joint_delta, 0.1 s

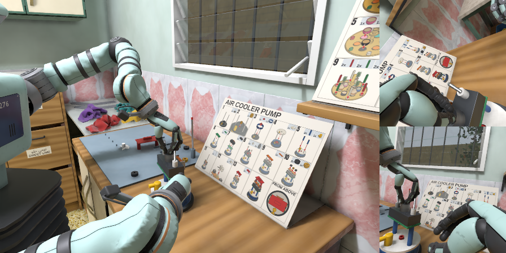R joints 54 40 -23 72 138 -79 -1, 568 -114 163, -29 69 -66, 65 65 39, 12, tips 13 27 105, 18 51 106, 4 52 105. L joints 114 51 -100 108 88 -75 110, 536 79 178, 2 3 -100, -100 2 -2, 3, tips 13 -32 104, 18 -43 104, 4 -51 105. Torso joints 248. Base. Camera 647 -561 464, -7 95 -32, 100 7 -1

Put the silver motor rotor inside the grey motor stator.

R500500500500500500500501t500499500i500500500m499499500 L497499499500496501502497t499488496i500502499m501510495
